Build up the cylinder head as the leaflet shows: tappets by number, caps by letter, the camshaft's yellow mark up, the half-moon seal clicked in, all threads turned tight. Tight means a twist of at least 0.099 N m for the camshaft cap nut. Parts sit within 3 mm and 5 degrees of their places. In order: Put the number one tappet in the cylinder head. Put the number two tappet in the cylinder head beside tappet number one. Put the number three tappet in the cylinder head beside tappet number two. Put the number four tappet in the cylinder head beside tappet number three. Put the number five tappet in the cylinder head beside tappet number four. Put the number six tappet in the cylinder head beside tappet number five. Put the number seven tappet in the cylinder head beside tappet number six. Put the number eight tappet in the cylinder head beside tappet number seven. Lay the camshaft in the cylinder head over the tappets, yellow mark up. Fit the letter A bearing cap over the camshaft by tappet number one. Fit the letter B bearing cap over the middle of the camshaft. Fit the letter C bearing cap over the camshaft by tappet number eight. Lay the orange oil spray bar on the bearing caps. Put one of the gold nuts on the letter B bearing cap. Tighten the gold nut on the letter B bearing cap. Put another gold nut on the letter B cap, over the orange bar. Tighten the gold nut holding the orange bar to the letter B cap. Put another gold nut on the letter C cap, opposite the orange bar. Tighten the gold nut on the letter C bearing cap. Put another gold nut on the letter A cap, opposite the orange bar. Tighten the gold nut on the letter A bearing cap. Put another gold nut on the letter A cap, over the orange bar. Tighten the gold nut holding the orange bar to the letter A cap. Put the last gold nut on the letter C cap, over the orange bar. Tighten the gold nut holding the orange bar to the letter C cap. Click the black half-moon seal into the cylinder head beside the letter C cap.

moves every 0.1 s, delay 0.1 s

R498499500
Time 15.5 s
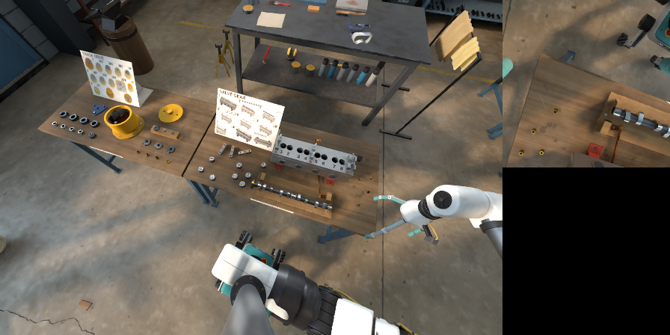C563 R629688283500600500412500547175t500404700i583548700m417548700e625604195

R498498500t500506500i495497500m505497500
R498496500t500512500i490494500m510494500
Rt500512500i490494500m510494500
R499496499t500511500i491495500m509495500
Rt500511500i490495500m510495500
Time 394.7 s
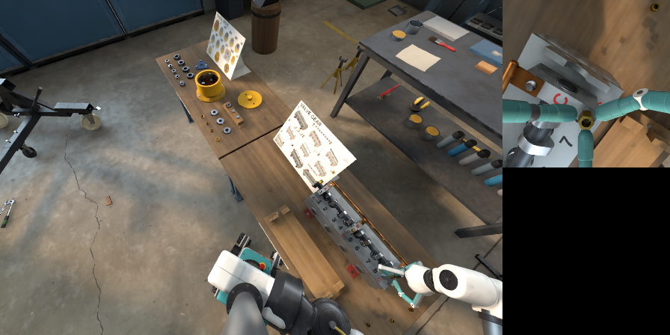C563 R631710236500600500424500436020t500484667i514508668m485508668e613645150

R498499500500424500500e499502499
R499499500501424500500
R499499499501424500500e498504499
R499498499500424500500
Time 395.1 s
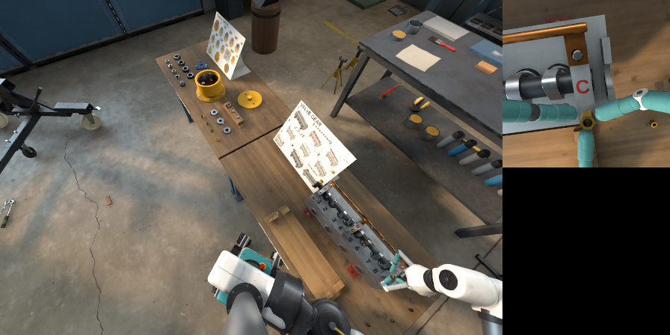C563 R631710236500600500488500401020t500484667i514508668m485508668e614646150

R498498499500423500500
R498499500500423500500e499503498
R498499500500423500500
R499499500500424500500
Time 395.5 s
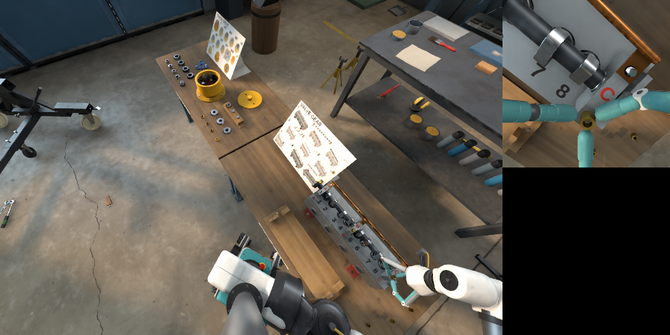C563 R631710236500600500575500434020t500484667i514508668m485508668e614647150

R499498500500424500500e499502498
R499498500500428500500
R499498500500447500500
R498499499
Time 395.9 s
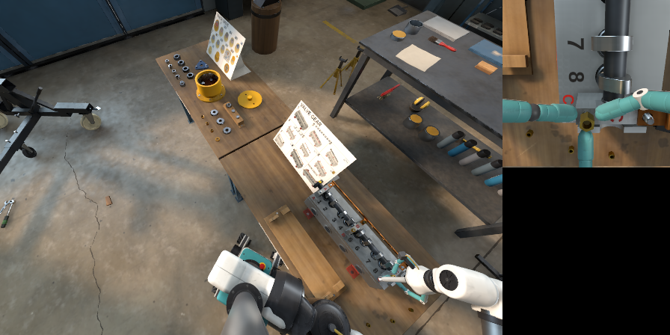C563 R631710236500600500599500512020t500484667i514508668m485508668e614647150

R498499499500489500500
hold
hold
hold
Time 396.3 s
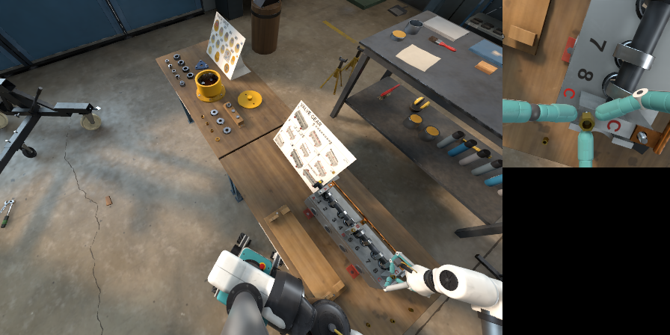C563 R631710236500600500593500537020t500484667i514508668m485508668e614647150

R499500500500506500500t500504501i496497500m505498500
R499500500500514500500
R499500500500534500500t500505500i495498500m505498500e499502499
R498499500500553500500t500505500i495498500m501500500
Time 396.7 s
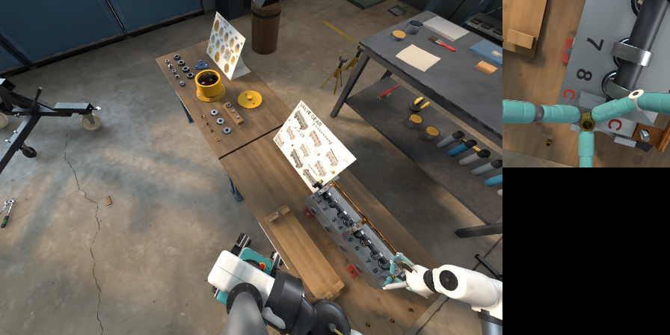C563 R631710236500600500596500529013t500487668i511506668m489506668e614647150

R498499500500568500500t500505500i499500500
R498499500500574500500t500502499i497499498m503498498e498499498
R499500500500576500500t500504496i494497495m507495495
R499499500500576500500t500506494i489494493m510493493
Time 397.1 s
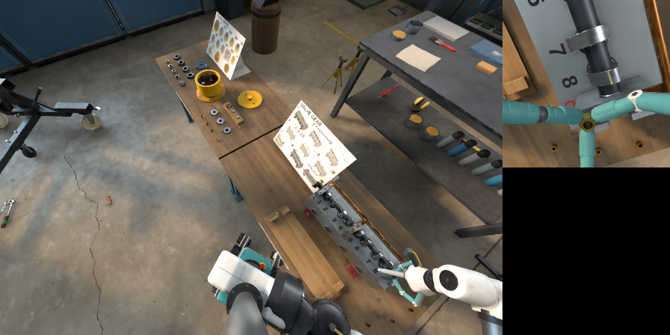C563 R631710236500600500595500468011t500490668i511506668m489507668e614647150

R498499499500576500500t500507495m510493494e498499499
R498498499500576499500m510495495
R498498499500576500500
R498498500500576500500
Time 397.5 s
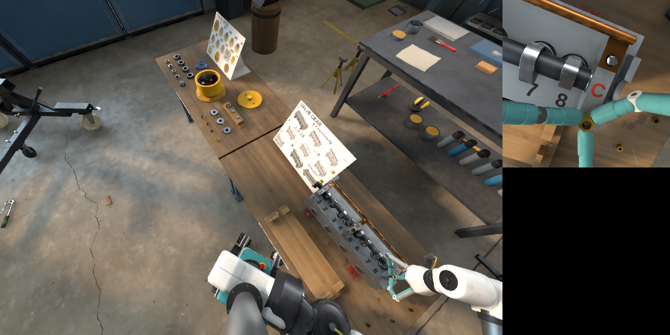C563 R631710236500600500528500404009t500490666i510506667m490505667e613647150

R498498500500577500500e498497498
R498498500500577500500
R497498499500577500500e498500499
R497498499499576500500
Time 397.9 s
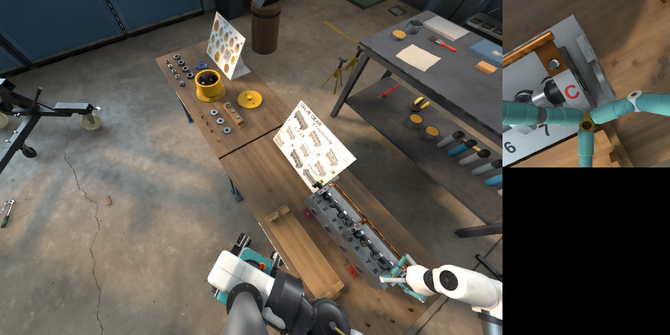C563 R631710236500600500446500416009t500490666i510506667m490505667e613645150

R497498499499576500500
R497498500499576500500e499498498
R497498500500576499500
R497498500500576499500m510497495
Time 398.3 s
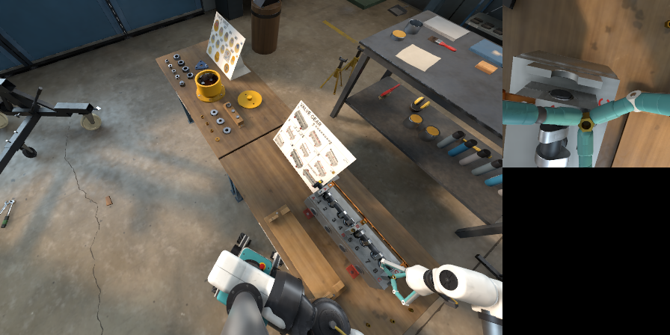C563 R631710236499600500403499475009t500490666i510505667m490505667e613645150

R497498500500576499500e498497499
R497498500500576500500
R497498500500576500500
R497498500500577500500e498498498
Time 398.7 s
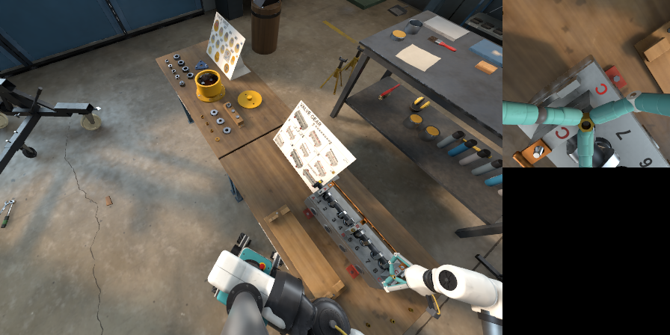C563 R631711236500600500424500565009t500490666i509505667m490505667e612644150

R497498500500577500500
R498498500500573500500
R498498500500552500500m511498495
R498498500499529500500
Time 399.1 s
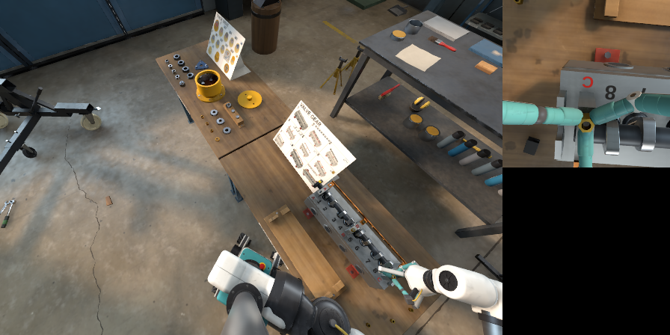C563 R631711236500600500498500600009t500490666i509505667m490505667e612643150

hold
hold
hold
hold
R498497500500495499500t500503498i495497497m506499497
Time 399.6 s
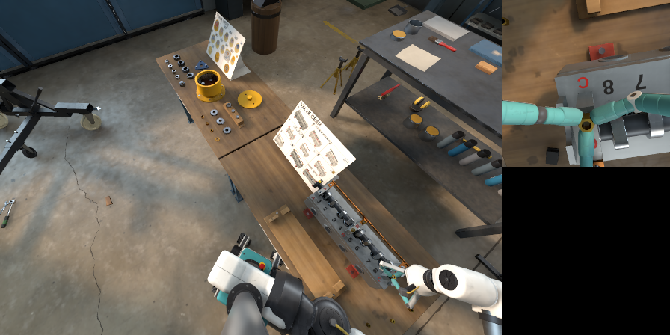C563 R631711236499600500514500599009t500490666i509506667m490506667e612642150

R498497500500486499500t500499500i499500500m501500500e499504498
R498497500500466499500i501500500m499500500
R498497500500447500500t500498500i502501500m499501500
R498498500500432500500t500498500i502501500m498501500e499504498
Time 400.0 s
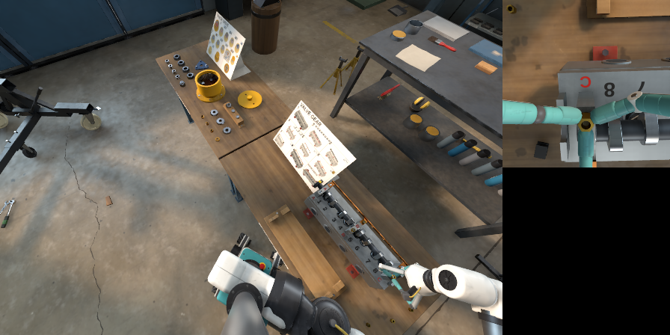C563 R631710236500600500493500600011t500488667i510506667m489506668e613643150

R498498500500426500500t500498500i503501500m498502500
R498499500500424500500t500497500i503501500m497502500
R499498500500424500500t500497499m498501499e499502498
R499498500500424500500t500498500i501501500m499500500
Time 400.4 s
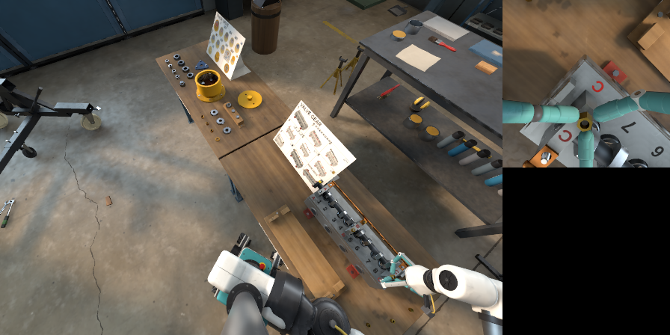C563 R631710236500600500430500571017t500486667i513507667m486508668e613644150

R499498500500424500500i501501500e499505497
R499499500500424500500t500500501
R498499500500424500500
R498499500500424500500m500501500e499503498
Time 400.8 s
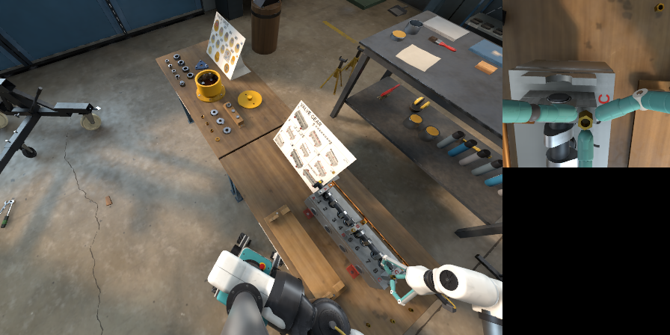C563 R631710236500600500401500484020t500484667i514508668m485508668e613645150

R498499500501423500500
R498499500501423500500
R499499499500423500500e499503499
R499498499500424500500
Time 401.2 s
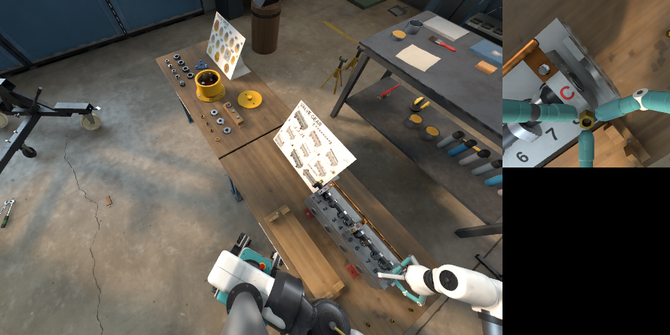C563 R631710236500600500448500415021t500484667i514508668m485509668e613645150

R499498500500424500500
R499498500501424500500e498503497
R498499500501424500500
R498499500501424500500
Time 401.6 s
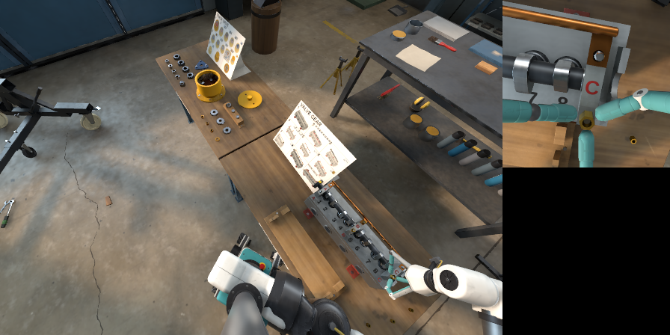C563 R631710236500600500520500402021t500484667i514508668m485509668e613646150

R498499500500424500500e500503500
R499498500500424500500
R499498500500423500500
R499499499500423500500e499503499
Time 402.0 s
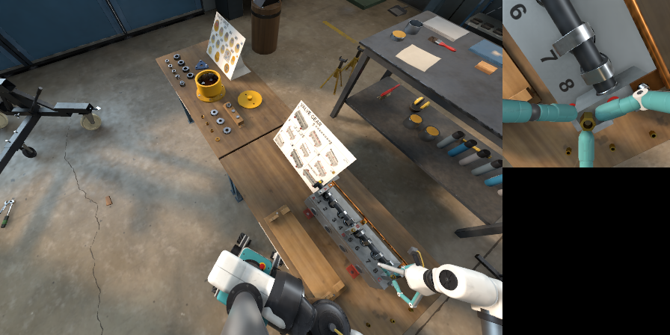C563 R631710236500600500592500460021t500484667i514508668m485509668e614647150

R498499499500427500500
R498499500500448500500
R499498500500471500500
hold
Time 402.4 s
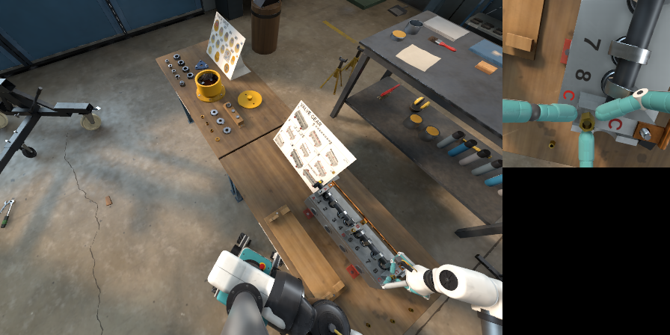C563 R631710236500600500595500532021t500484667i514508668m485509668e614648150

hold
hold
hold
R498500499500506500500t500505500i496497500m504497500
R498501499500514500500
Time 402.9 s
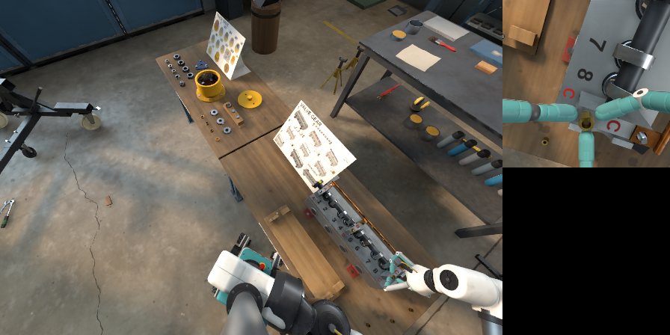C563 R631710236500600500593500537021t500484667i514508668m485509668e614648150

R498501499500534500500t500505500i496497500m504497500e498501498
R498500500500553499500t500505500i496498500m505498500
R498499500500567499500t500500501i499500500m501500500
R499499500500573499500t500502498i496499497m504497497e498498498
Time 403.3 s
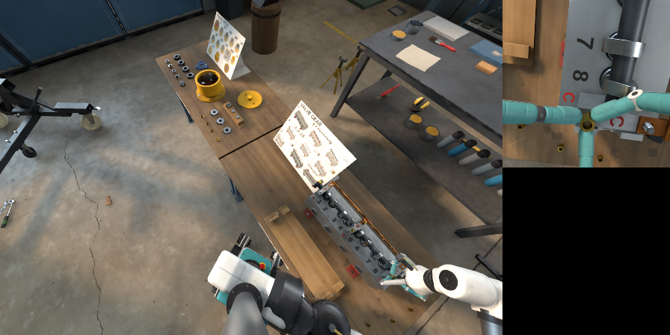C563 R631710236500600500600501508011t500489668i511505668m489506668e614648150

R499499500500576500500t500505496i492496495m507495495
R499499500500577500500t500508494i489495493m509494493
R498499500500577500500t500507496i490495495m509495495e498500497
R498499500500576500500
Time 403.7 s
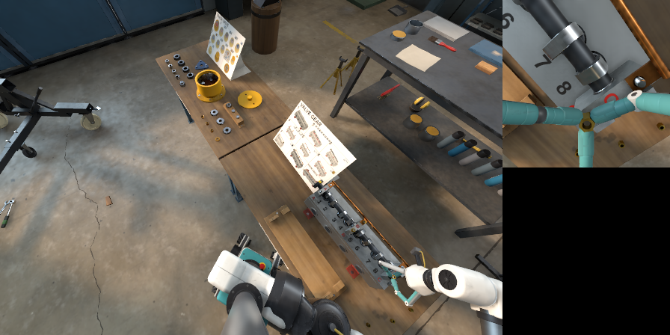C563 R631711236500600500573500432009t500490666i510506667m490505667e614647150

R498498499500576499500
R498498499500576499500
R498498499500576499500i491494495e497498497
R498498499500576500500
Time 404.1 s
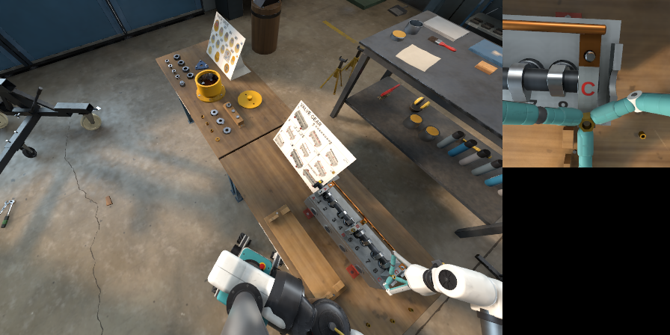C563 R631711236500600500496500400009t500490666i510506667m490505667e613646150

R498499499500576500500
R497499500500577500500e498498498
R497499500500577500500
R497498500500577500500
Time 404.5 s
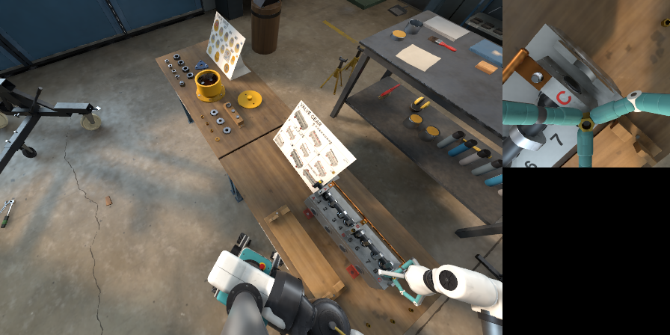C563 R631711236500600500422500437009t500490666i510505667m490505667e613645150

R497498500500576500500e498498498
R497499500500576499500
R497499500500576499500
R497499500500576500500e498498498
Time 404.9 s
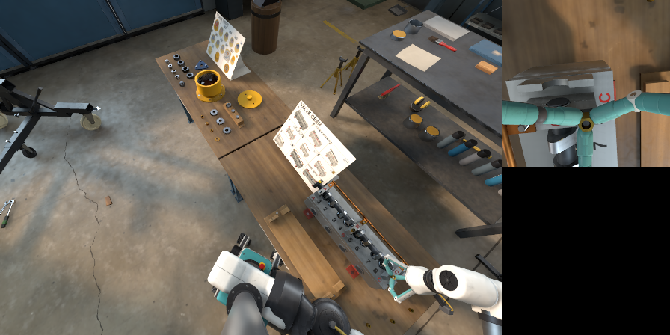C563 R631711236500600500402500518009t500490667i510505667m490504667e613644150

R497499500500576500500m509498495
R498499500500576500500
R498499500499576500500e499499498
R498499500500573500500
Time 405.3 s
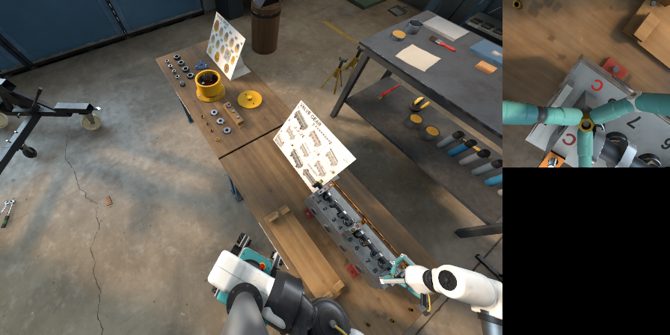C563 R631711236500600500449500586009t500490666i509505667m490505667e613644150

R498498500500553500500
R498498500500530500500
hold
hold
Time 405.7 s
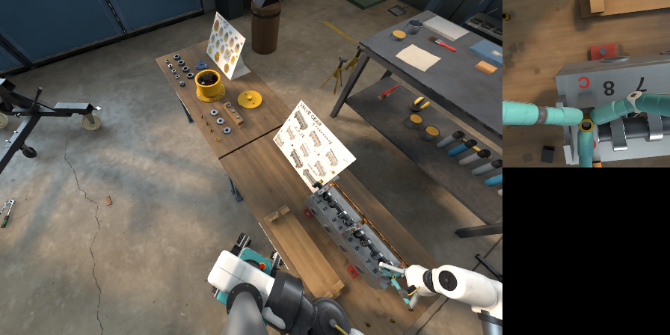C563 R631711236500600500512500599009t500490666i509506667m490505667e612643150

Ri493493495m510497495
hold
R498498500500497499500t500503498i496497498m505499498
R498497500500491499500t500501500i499500500m500500501
R498497500500477499500t500499500i500501500m499500500
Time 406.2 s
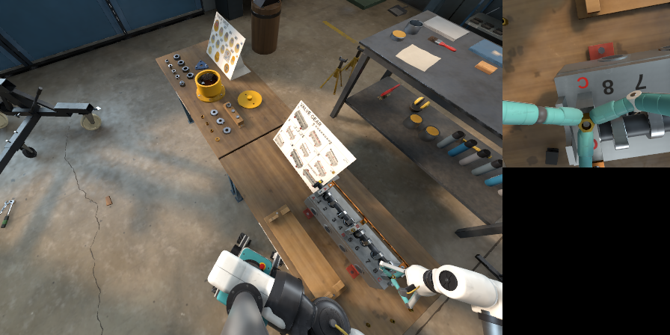C563 R631711236499600500514500599009t500490666i510505667m490505667e612643150

R498497500500456500500t500498500i502501500m499501500
R498498500500439500500t500498499i502501499m499501499e500504500
R498498500500429500500t500497500i503502500m498502500
R499498500500425500500t500497499i503502500m497502499
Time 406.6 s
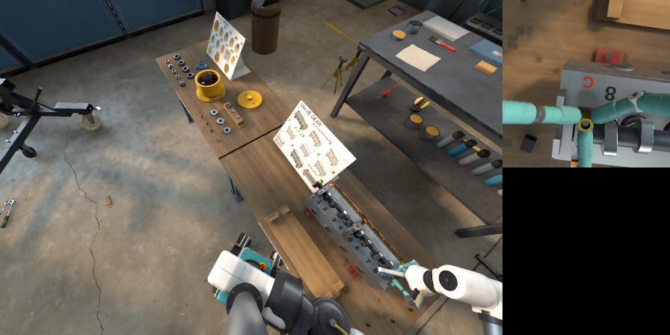C563 R631710236500600500475500597013t500487667i511506667m488506667e613643150

R499498500500424500500e500503499
R499499500500423500500t500499500m499501500
R498499500500424499500t500499501
R498499500500424499500e499504498
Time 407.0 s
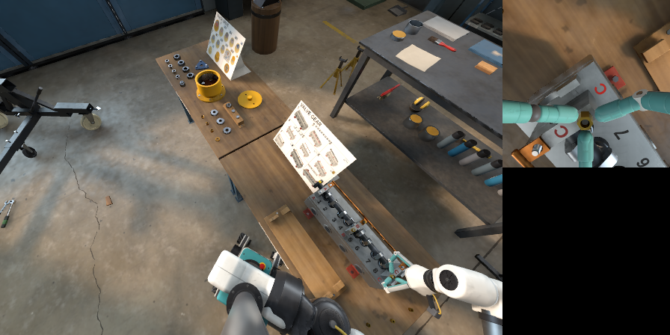C563 R631710236499600500411500546020t500484666i514508667m485508667e613644150

R498499500501424500500
R499499500500423500500i501500500
R499498500500423500500e499503498
R498498500500424500500
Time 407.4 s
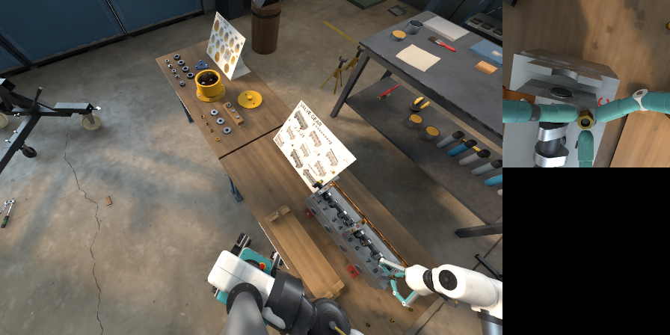C563 R631710236500600500407500463020t500484667i514508667m485508667e613645150

R498498500500424500500
R498499499500424500500e498502497
R499499499501424500500
R499499499501424500500e498506498
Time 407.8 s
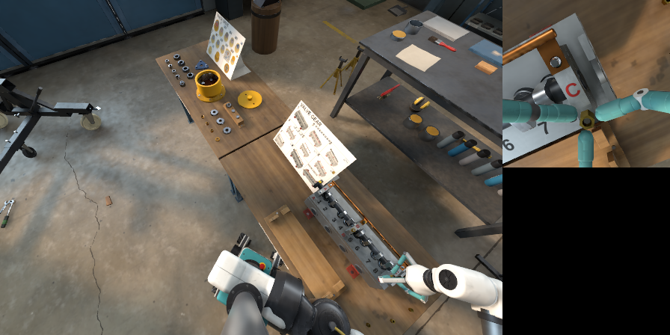C563 R631710236500600500457499410021t500484667i515508667m485508667e614646150

R499499500501424500500
R499498500500423500500
R498498500500423500500
R498498500500423500500e499501498
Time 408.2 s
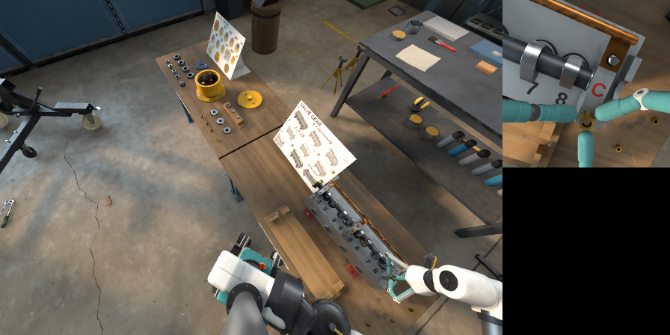C563 R631710236500600500550500413021t500484667i515508667m485508667e613647150

R498499500500424500500
R499499500501424500500e499505499
R499499500500424500500
R499499500500436500500
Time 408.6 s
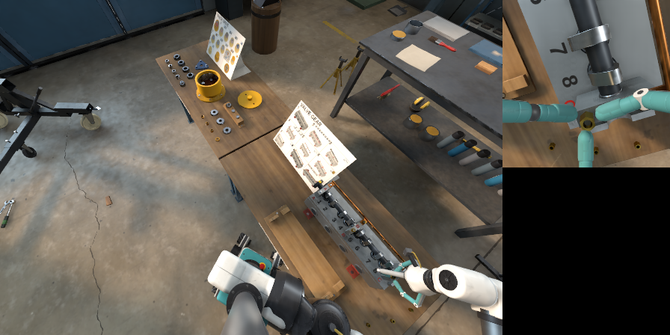C563 R631710236500600500596500471021t500484667i515508667m485508667e614647150

R498498499500459500500
hold
hold
R499499500
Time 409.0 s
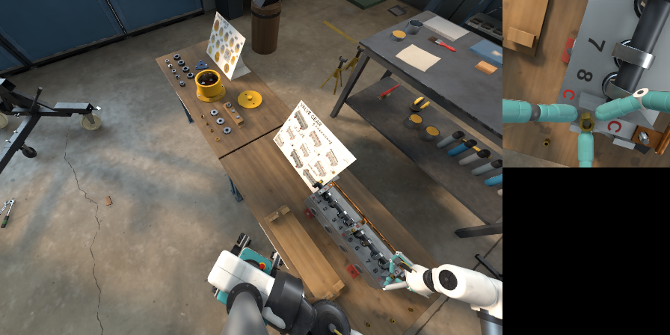C563 R631710236500600500593500536021t500484667i515508667m485508667e614648150

R499499500
R499499500500501500500t500502500i498499500m502499500
R499500500500506500500t500504500i496498500m504498500
R499500500500514500500m504498500
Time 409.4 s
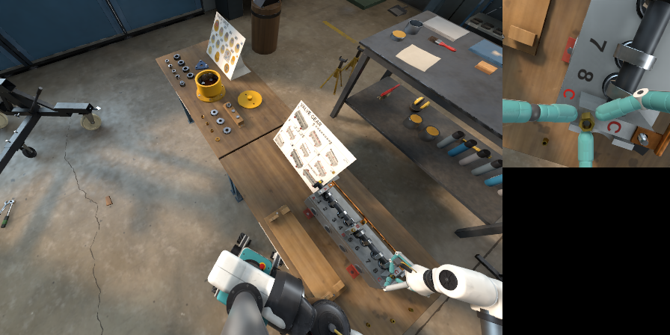C563 R631710236500600500593500537020t500484667i514508667m485508667e614648150

R499500500500533499500t500504500i496498500m504498500e498502497
R499500500500553499500t500504500i496498500m504498500
R499499500500567499500t500499500i496498500m500501500
R499499500500574500500t500502498i497498498m503498498
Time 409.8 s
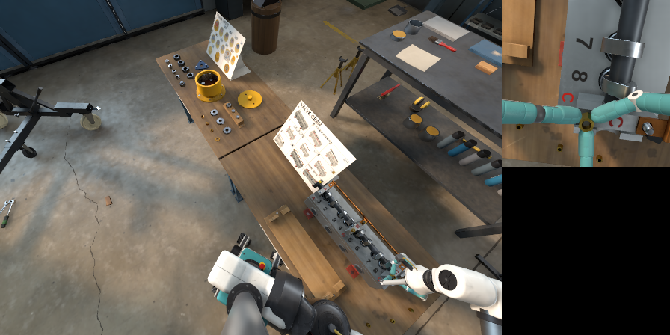C563 R632711236500600500599500517012t500488667i510506667m489506667e614648150

R499499500500576500500t500505497i494497496m506496496e498499497
R498500500500576500500t500508495i492496494m510494494
R498499500500576500500t500507496
R498499500500576500500i492495495m509495495e498497498
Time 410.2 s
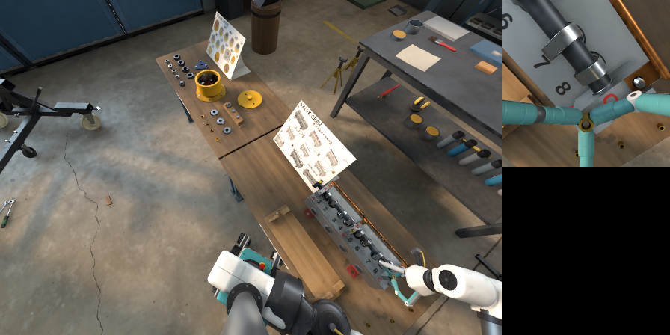C563 R632711236500600500573500432009t500489666i509506667m490506667e614647150

R498498500500577500500
R498498500500577500500e498499498
R498499500500576500500
R498499500500576500500
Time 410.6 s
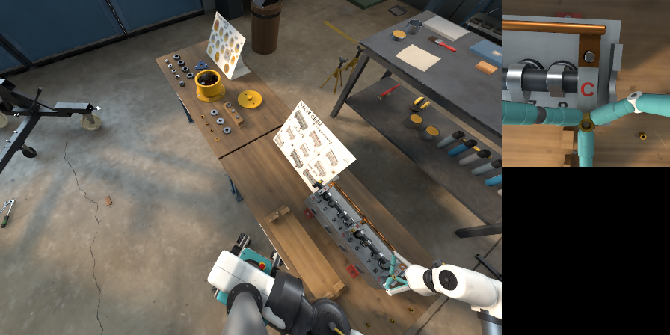C563 R632711236500600500507500400009t500490666i509506667m490505667e613646150

R498499500499576499500e499499498
R498499500499577500500
R498499500499576500500
R498499500500576500500e498499498
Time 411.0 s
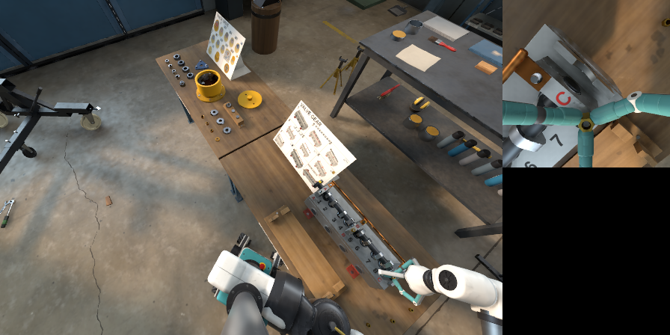C563 R632711236500600500422500437009t500490666i509506667m490505666e613646150

R498499500500576499500
R498499500500577499500
R498499500500577500500e498497499
R498499501500577500500
